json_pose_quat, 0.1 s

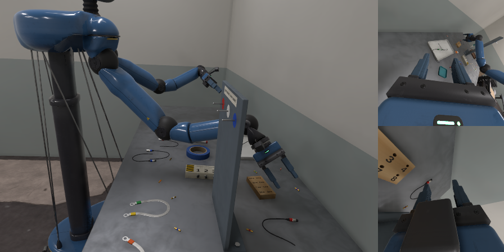R 652 -686 95, 36 -67 -65, 80 -14 59, 56. L 730 145 234, 23 -90 -37, -75 -41 52, 56. Base. Camera 135 -1260 520, 27 90 -34, 96 -27 5
{"right": {"position": [0.652, -0.686, 0.095], "rotation": [0.415, 0.755, 0.505, -0.039], "gripper": 0.056}, "left": {"position": [0.730, 0.145, 0.234], "rotation": [0.460, 0.774, -0.293, 0.322], "gripper": 0.056}, "base": [0.000, 0.000, 0.000]}

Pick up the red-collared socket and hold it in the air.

{"right": {"position": [0.644, -0.725, 0.089], "rotation": [0.437, 0.638, 0.619, -0.136]}}
